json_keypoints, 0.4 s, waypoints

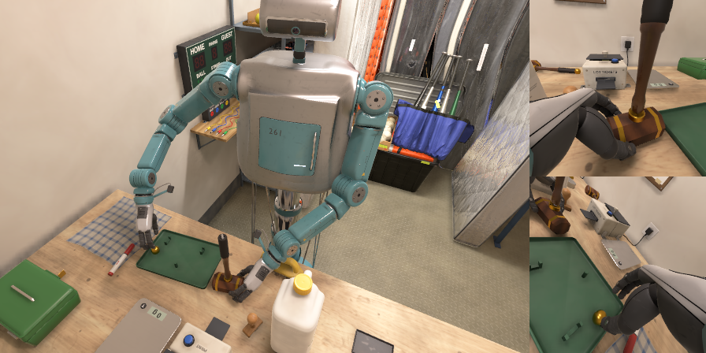R 380 -420 986, -1 3 -100, 97 25 0, 47, tips 15 17 124, 24 78 126, 6 78 125. L 441 -83 933, 2 -67 -74, -100 -3 0, 50, tips 15 -13 125, 21 -78 125, 5 -78 126. Base. Camera 910 142 1829, -74 -20 -64, -27 96 1
{"right": {"points": [380.8, -423.3, 1105.5, 348.0, -428.3, 985.5, 412.4, -411.4, 985.7], "thumb": [15.2, 16.5, 124.3], "index": [23.7, 78.4, 125.5], "middle": [6.1, 77.9, 125.1]}, "left": {"points": [438.8, -2.2, 1021.7, 406.2, -83.8, 932.8, 476.6, -81.6, 932.8], "thumb": [14.9, -12.6, 124.5], "index": [20.9, -78.0, 125.2], "middle": [4.5, -78.2, 125.6]}, "base": [0.0, 0.0, 0.000]}

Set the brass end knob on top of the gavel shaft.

{"right": {"points": [378.9, -426.9, 1090.7, 346.4, -435.9, 970.8, 411.4, -418.6, 970.7], "thumb": [15.2, 16.4, 124.4], "index": [23.7, 78.1, 125.2], "middle": [6.2, 78.1, 124.9]}, "left": {"points": [438.8, -1.5, 1019.9, 413.4, -82.7, 930.8, 469.2, -80.9, 930.7], "thumb": [13.5, -28.3, 122.7], "index": [21.4, -68.8, 123.7], "middle": [4.4, -73.0, 124.6]}, "base": [-0.2, 0.0, 0.000]}
